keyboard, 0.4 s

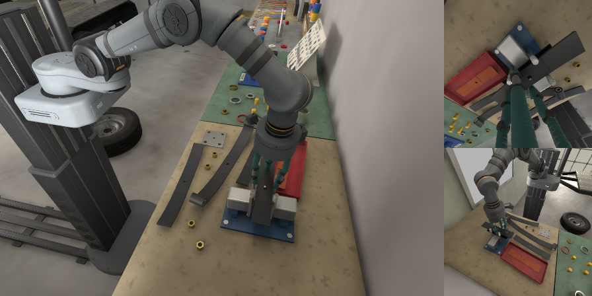R 136 519 442, 2 99 12, -22 13 -97, 53. Base. Camera 669, 1 68 73, 100 -2 0

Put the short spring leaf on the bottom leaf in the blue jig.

> f10 x5
